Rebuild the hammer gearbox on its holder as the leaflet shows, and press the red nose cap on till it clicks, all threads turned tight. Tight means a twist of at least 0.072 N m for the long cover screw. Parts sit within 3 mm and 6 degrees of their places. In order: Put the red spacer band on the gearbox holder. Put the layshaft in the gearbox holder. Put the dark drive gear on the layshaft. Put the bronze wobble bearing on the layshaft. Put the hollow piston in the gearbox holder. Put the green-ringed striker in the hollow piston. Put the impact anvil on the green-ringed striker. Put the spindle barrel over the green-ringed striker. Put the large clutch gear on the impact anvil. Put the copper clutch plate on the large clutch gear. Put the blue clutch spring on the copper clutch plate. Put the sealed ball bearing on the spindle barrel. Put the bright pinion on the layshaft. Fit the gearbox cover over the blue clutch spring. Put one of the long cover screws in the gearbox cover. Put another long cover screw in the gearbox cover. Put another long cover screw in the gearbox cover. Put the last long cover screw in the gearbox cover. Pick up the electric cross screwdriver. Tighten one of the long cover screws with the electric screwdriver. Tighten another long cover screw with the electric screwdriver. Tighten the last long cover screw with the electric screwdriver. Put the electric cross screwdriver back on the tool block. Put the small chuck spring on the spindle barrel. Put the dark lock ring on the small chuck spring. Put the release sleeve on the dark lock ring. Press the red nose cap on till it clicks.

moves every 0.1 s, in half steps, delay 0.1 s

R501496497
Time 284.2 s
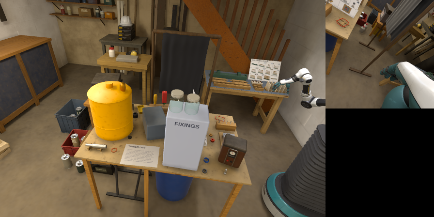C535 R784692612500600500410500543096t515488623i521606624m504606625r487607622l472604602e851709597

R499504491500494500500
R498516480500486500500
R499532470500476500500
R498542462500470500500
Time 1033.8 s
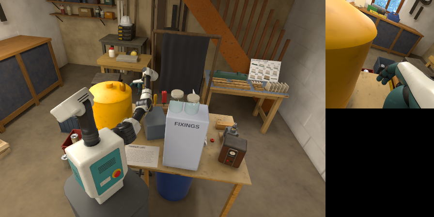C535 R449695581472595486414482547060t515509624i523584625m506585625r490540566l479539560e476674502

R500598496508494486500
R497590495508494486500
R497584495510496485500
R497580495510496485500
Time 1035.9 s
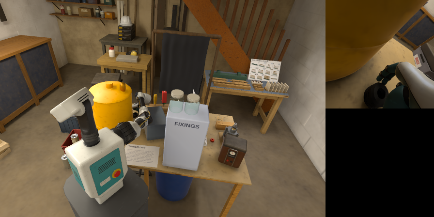C535 R449752581501600500407500537060t515509624i523584625m506585625r490540566l479539560e475698495

hold
Rt500505500i500495500m500495500
hold
Rt500505500i500495500m500495500
Rt500504500i500495500m500495500
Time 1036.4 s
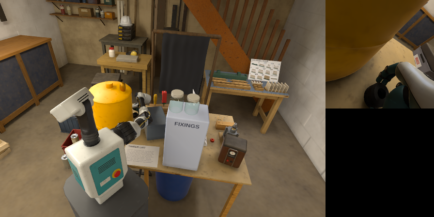C535 R449752581501600500407501537052t515513624i523580625m506580625r490540566l479539560e475698495

Rt500504500i500495500m500495500
Rt500504500i500495500m500495500
Rt500504500i500495500m500495500
Rt500499500i500495500m500500499
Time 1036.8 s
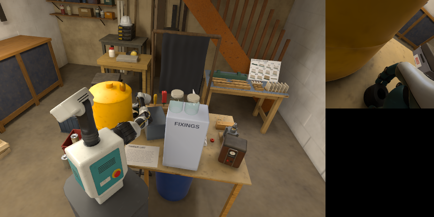C535 R449752581501600500407501537043t515516625i523574625m506575626r490540566l479539560e475698495

Rt500503500i500499500m500498500
Rt500509499i500498500m500496499r500500498l500500498
Rt501516498i500496499m500493499r500500497
R500496496t501516497i500494498m500493498r500500497l501500497
R500490496t501516497i499492498m500491497r500500497
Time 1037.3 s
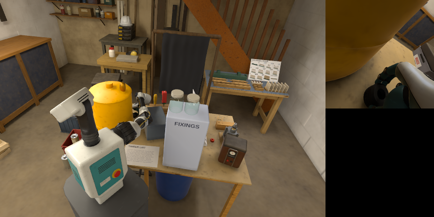C535 R449752581501600500407501537041t515518625i524573626m506574626r490540564l478539558e475698495

R500480496r500500497l501501498
R501472495r500500497l501500498
R501470495r500500497l500500498
R500476496
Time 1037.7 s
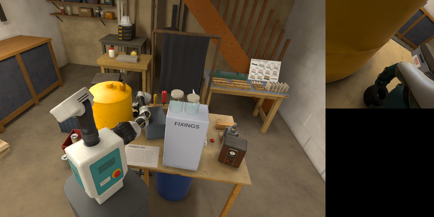C535 R449749581501600500407501537040t516518624i524573625m507574625r490540560l479540555e476697495

Rr500501497l500500498
hold
Rl500501498
hold
R499490494r499501499l500501499
